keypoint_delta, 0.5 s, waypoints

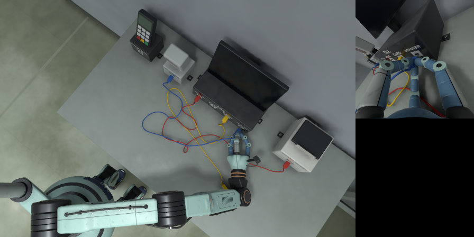R 232 1155 127, 7 18 98, 33 92 -19, 6, tips 0 -13 146, 8 4 145, -11 6 146. Base. Camera 1199, -2 99 17, 100 2 0

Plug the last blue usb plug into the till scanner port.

R502503507503506500499494502t499510495i500499500m508489494 B500500500
